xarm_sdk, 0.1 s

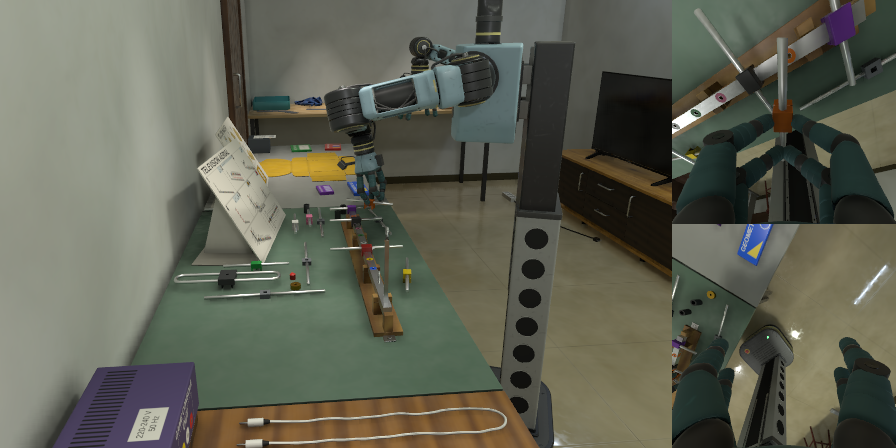R 292 -409 310, 0 0 -100, -57 -82 0, 112, tips 19 -66 131, 19 66 131, -19 66 131, -19 -66 131. L 337 8 123, -24 3 -97, -12 -99 0, 14, tips 18 14 130, 19 -17 131, -19 -6 127, -19 5 127. Base. Camera -39 1504 579, 30 -90 -33, -95 -31 -1
right.set_servo_cartesian([292.0, -409.2, 310.3, -179.7, -0.1, -34.5])
right.set_gripper_position(850)
right.move_thumb(18.6, -65.9, 131.1)
right.move_index(18.6, 65.7, 131.2)
right.move_middle(-18.6, 65.7, 131.2)
right.move_ring(-18.6, -65.7, 131.2)
left.set_servo_cartesian([337.0, 8.4, 123.4, 180.0, 14.1, -6.9])
left.set_gripper_position(106)
left.move_thumb(18.5, 13.6, 130.5)
left.move_index(18.6, -16.5, 130.7)
left.move_middle(-18.6, -5.6, 127.2)
left.move_ring(-18.6, 5.5, 127.1)
base.move(0.0, 0.0, 0.0)

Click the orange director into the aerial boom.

right.set_servo_cartesian([292.0, -409.2, 310.3, -179.8, -0.1, -34.5])
left.set_servo_cartesian([378.0, -6.9, 115.4, 179.6, 13.9, 15.0])
left.set_gripper_position(4)
left.move_thumb(18.5, -2.1, 123.7)
left.move_index(18.6, 8.2, 118.9)
left.move_middle(-18.6, 6.9, 120.5)
left.move_ring(-18.6, -7.0, 120.4)
